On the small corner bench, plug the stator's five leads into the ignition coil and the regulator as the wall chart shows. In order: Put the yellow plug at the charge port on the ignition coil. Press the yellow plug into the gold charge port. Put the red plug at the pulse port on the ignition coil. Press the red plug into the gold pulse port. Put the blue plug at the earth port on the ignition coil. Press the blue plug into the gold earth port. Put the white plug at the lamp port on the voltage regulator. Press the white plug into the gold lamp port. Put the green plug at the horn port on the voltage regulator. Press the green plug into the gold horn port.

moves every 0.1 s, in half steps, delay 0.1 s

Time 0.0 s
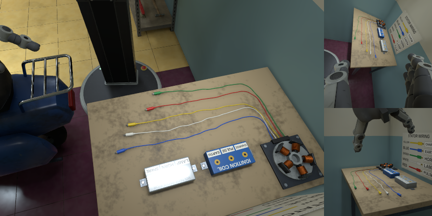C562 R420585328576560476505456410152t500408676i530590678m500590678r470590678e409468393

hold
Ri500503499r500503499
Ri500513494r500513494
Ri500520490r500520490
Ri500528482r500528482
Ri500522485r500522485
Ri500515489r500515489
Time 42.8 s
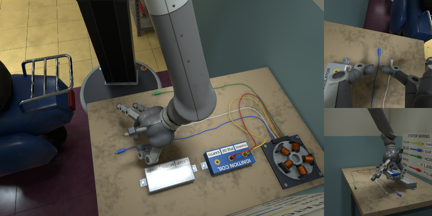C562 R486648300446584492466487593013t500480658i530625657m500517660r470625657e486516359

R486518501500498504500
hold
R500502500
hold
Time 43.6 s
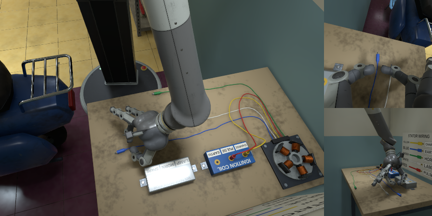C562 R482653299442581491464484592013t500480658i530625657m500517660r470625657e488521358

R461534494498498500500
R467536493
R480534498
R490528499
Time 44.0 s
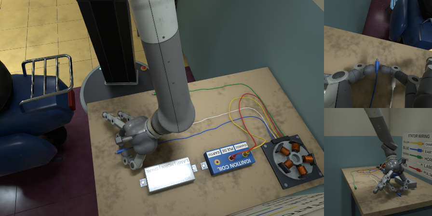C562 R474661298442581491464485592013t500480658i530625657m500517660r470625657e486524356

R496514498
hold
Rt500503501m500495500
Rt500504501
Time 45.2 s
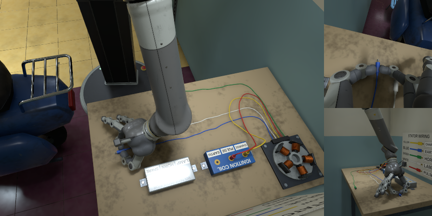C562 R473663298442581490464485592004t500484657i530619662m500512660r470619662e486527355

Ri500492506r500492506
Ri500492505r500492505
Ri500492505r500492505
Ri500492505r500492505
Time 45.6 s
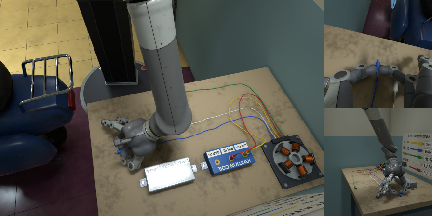C562 R473663298442581490464485592004t500485658i530609669m500512661r470612667e486527355

R500500500i500492505r500492505
R500490500i500492504r500492505
R504474500
R510458499497502494500r500492505
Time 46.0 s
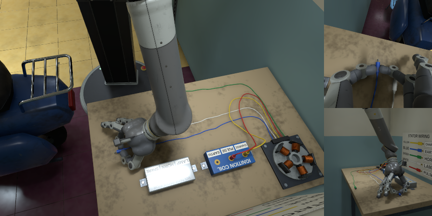C562 R473662298442581491464484592004t500485658i530599675m500512661r470606671e485526355

R520446500499506488500t500518488i500495502m500470478r500491504
R536436496497512474500t500515490i500492503m500474482r500491504
R554434495496518460500t500511493i500492503m500479487r500491504
R562440494494522454500t500513492i500496502m500477485r500494503
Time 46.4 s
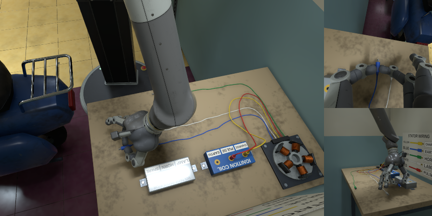C562 R480649297454588492468492594004t500485658i530592677m500512661r470596676e481515356

R566452494493522450500t500515490i500501500m500475482r500497501
R568464493495522450500t500517489i500503499m500472479r500500499
R568468493495522450500t500519487i500503499m500469476r500502499
R567474491495522448500t500521485m500467473
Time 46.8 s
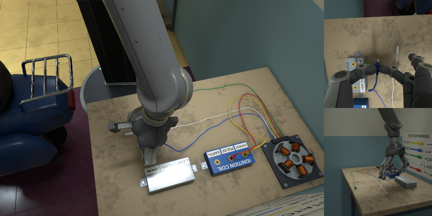C562 R496640296486599493484505599004t500485658i530592678m500512661r470592677e466501357

R568480493495522448500i500502499
R567484491495522448500
R569486491493520448500
R569490491493520448500
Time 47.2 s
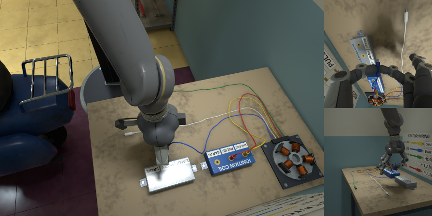C562 R511635295522597488504512599004t500485658i530594677m500512661r470594676e452498355

R570494493493522448500
R573500491495522448500
R577504488493522448500
R581512488493522448500
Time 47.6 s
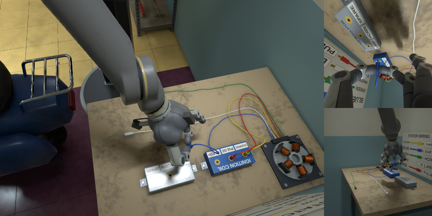C562 R528634293552582477525511596004t500485658i530594676m500512661r470594677e438505351

R585518490493520448500
R581530486494518456500
R569540485495514466500e482634476
R551542489496508480500e496608484
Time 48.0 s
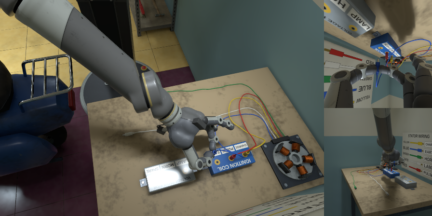C562 R546638290572560466541504591004t500485658i530594676m500512661r470594677e429528344

R527536491
R512522497
Rt500519486m500468475
Rt500516489i500496501m500472480r500497501
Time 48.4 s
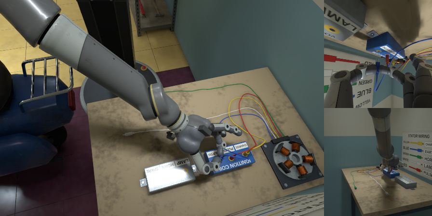C562 R552645288574556463543502590004t500485658i530594676m500512661r470594677e430543342

Rt500513491i500493503m500477484r500493503
Rt500510494i500495502m500482489r500494502
Ri500500501r500499500
R502502500i500503499r500503499
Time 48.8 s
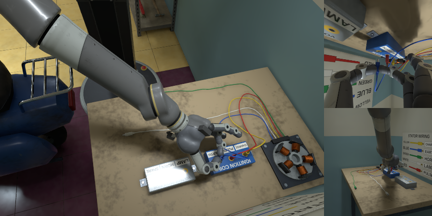C562 R552645288574556463543502590004t500484658i530589679m500512661r470588679e430543342

R502512500i500504498r500505498
R502522502
R500522502502500498500
R500516500
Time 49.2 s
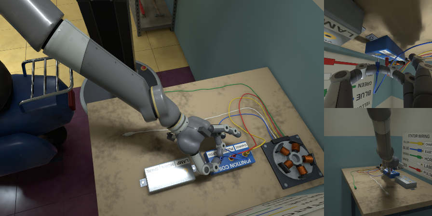C562 R553648288575556463543502590004t500484658i530593677m500512661r470593677e430545341

R498512500500500500500
R500510500
R500506500
R500504500i500501500m500483489r500501500
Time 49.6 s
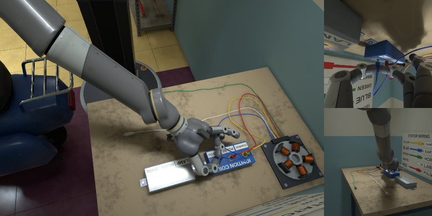C562 R553650288575555463543502590004t500484658i530593677m500511661r470593677e430549341

hold
R500504500
hold
R498504500t500512492m500480487
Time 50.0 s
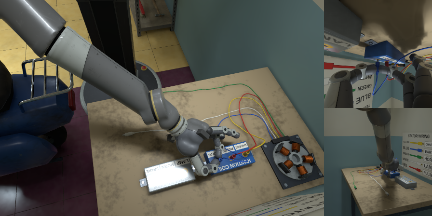C562 R553651288575555463543502590004t500484658i530594677m500511661r470594677e430550341

R498506500t500514491m500477484
Rt500516489m500474481
R498506500t500518487m500471478
R498508500t500520485m500468475
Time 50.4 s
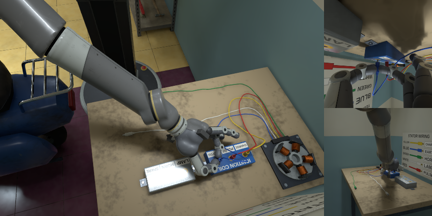C562 R552651288575555463543502590004t500484658i530594677m500512661r470594677e430550341

R498510502t500521485m500467474
R498510500
R498512500
hold
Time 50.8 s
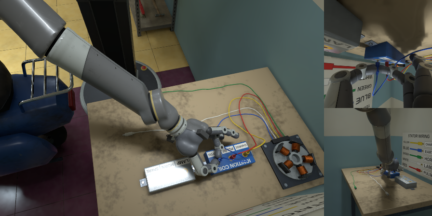C562 R552651288575555463543502590004t500484658i530594677m500512661r470594677e430550341

R498512500
hold
hold
R500506500
R500502500t500516489m500474482
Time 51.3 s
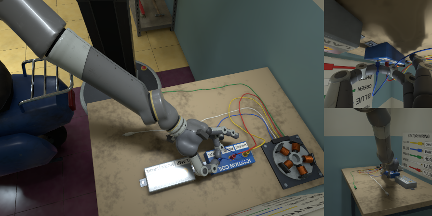C562 R552651288575555463543502590004t500484658i530594677m500512661r470594677e430551341

R502500500t500506497m500490495
Rt500499500m500501500
Rt500498500m500502500
Rt500496500m500504500
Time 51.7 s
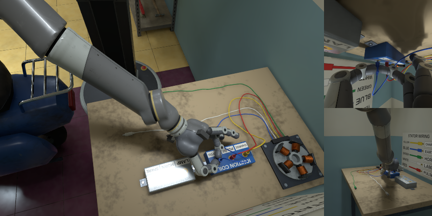C562 R553651288575555463543502590004t500484658i530594677m500512661r470594677e430550341

Rt500495500m500505500
R500500500t500495500i500515492m500507500r500515492
Ri500517491m500505499r500517491
Ri500520488r500520487
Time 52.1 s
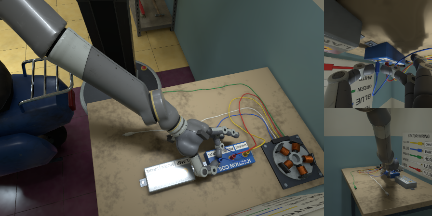C562 R553652288575555463543502590015t500479658i530601673m500517661r470601673e430550341

Rt500500499i500516489r500516489
R500498500i500513490r500513490
R502488500i500509493
R506478497i500505495r500505496
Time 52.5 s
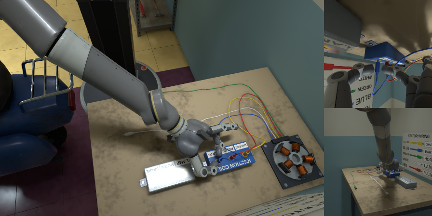C562 R553651288575555463543502590017t500479657i530620661m500519660r470620660e430550341

R508480495i500503498
R510488495
Rr500501499
hold
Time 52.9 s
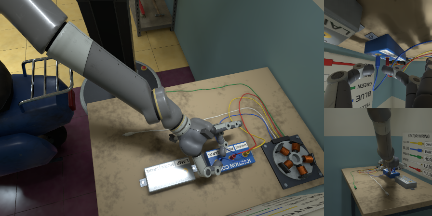C562 R555648287575555463543502590017t500479657i530625657m500519660r470624657e432547341

R500500500t500504501m500496500
Rt500505501m500495500
Rm500495500
Rt500504500m500495500
Rt500504500m500495500
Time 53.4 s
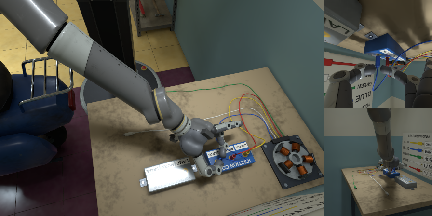C562 R555648287575555463543502590009t500482658i530625657m500515660r470625657e432547341

Rt500504500m500495500
Rt500504500m500495500
Rt500502498m500495498r500499501
Rt500510494i500496504m500483490r500494505
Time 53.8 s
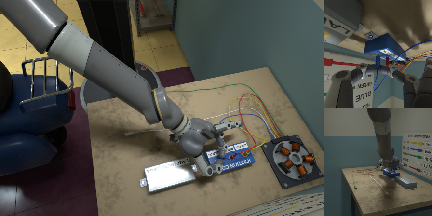C562 R555648287575555463543502590002t500486659i530625657m500511661r470625657e432547341

Rt500517488i500493506m500473481r500493506
Rt500520486i500493506m500469476r500493506
R498504500t500521485i500492506m500468475r500492506
R498508500t500521485i500492506m500468474r500492506
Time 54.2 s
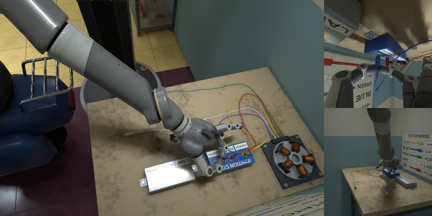C562 R555648287575555463543502590000t500487658i530619662m500509660r470619662e432547341

R496512502i500492506r500492506
R496516502i500492505r500492505
R496520502i500492505m500468475r500492505
R494524503i500493504r500492505
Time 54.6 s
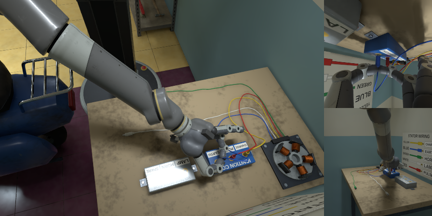C562 R555648287575555463543502590000t500487657i530610669m500509660r470610669e432548341

R494526503i500493504r500492505
R494528505
R496522502i500495503r500497501
hold
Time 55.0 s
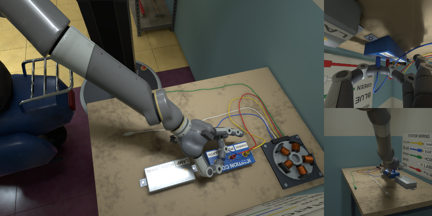C562 R555649287575555463543502590000t500487657i530602673m500509659r470600674e432549341

Ri500497501r500499500
Ri500499500r500497501
Ri500499500r500496502
Ri500498501
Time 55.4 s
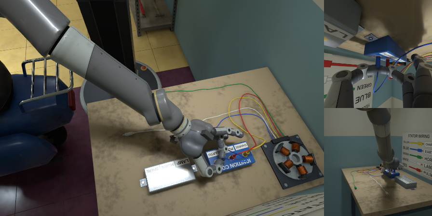C562 R555649287575555463543502590000t500487657i530598675m500509659r470598675e432549341

hold
R496514502
R496506502
R496502502
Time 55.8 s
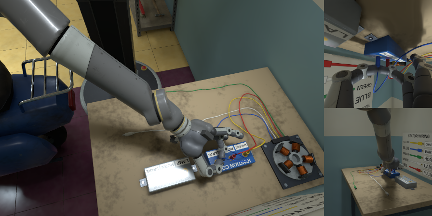C562 R555649287575555463543502590000t500487657i530596676m500509659r470595676e432549341

R496498502
hold
Rt500520486i500499500m500469476
Rt500514490i500507496m500477483r500507496
Rt500503496i500520488m500493494r500517491
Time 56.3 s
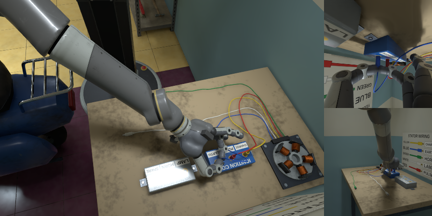C562 R555649287575555463543502590000t500487657i530595676m500509660r470595676e432548341

Rt500494500i500522486m500506500r500528482
Rt500493500i500519487m500509500
Rt500494501i500513490m500509501r500514489
Rm500505501
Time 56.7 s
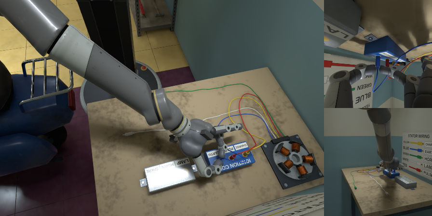C562 R554649287575555463543502590009t500482657i530618662m500515659r470621660e432548341

Rt500499500i500505496m500501500
hold
Rm500499500
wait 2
R487490507
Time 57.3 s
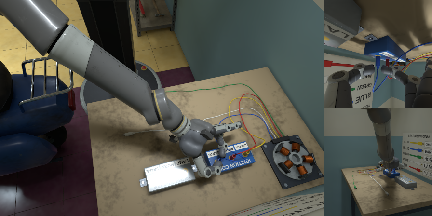C562 R555649287575555463543502590013t500480657i530625657m500517660r470624658e432548341

R471480515500500502500
R456474520501496510500
R444472526504492520500
R440476528507488531500
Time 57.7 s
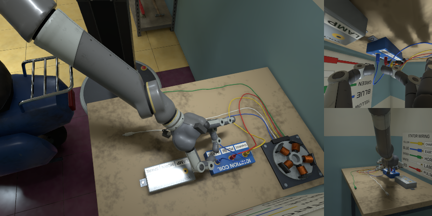C562 R547645291572559465541503591013t500480657i530625657m500517660r470624658e429540342

R441480530510484541500
R442484528511482547500
R442488526511482551500e592394541
R444490524513482551500e601412544
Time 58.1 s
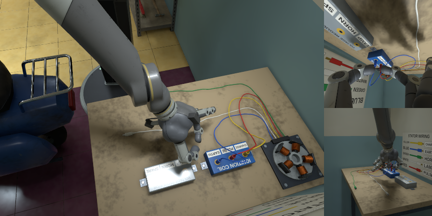C562 R533641297554581477528508596013t500480657i530625657m500517660r470624658e438514347

R448492521513480551500e601436542
R450494521511480551500e598458539
R448498523511482553500e594474535
R448500521511482553500e589490529
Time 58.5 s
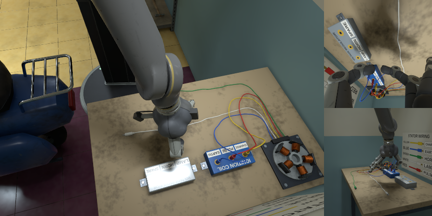C562 R520640303524597490511508599013t500480657i530625657m500517660r470624658e457500356

R450502521511482553500
R448508521511482551500
R446512523511480551500
R444516524511480553500
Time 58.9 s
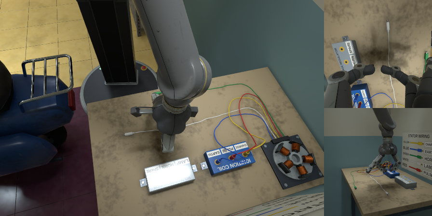C562 R508642308487599499495500600013t500480657i530625657m500517660r470624658e474500361

R444520522509482553500
R444530520509482549500
R444538520508484545500
R453540515505488534500
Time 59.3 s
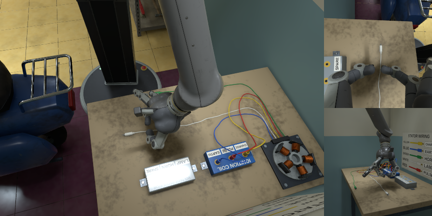C562 R494647312453588502483489598013t500480657i530625657m500517660r470624658e488509363

R469536509502492520500
R482524504
R494510501500500502500
hold
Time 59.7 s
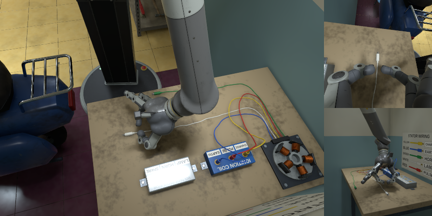C562 R488653314442581501480485597013t500480657i530625657m500517660r470624658e495518364

hold
R482512500500498502500
R464524500
R460534500500498500500
